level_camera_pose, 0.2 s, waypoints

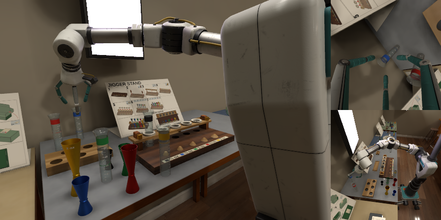R -401 128 766, -31 77 56, -57 32 -76, 77, tips 0 -45 200, 39 23 200, -39 22 200. Base. Camera 308, -1 21 98, 100 3 0
R400532442469577556443532424077t500500500i500500500m500500500 B500500500

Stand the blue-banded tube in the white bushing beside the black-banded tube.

R399533442469577556443532424077m500501500
